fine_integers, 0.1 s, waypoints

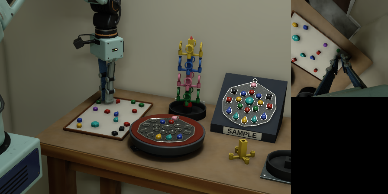R 674 18 27, -1 0 -100, 60 80 -1, 13. Base. Camera -563 -524 575, 88 30 -38, 33 -94 2
67444,1829,2699,-9955,-29752,71,1285,0,0,0

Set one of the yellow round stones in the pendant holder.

67400,1808,3449,-9939,-29783,29,900,53,-28,10
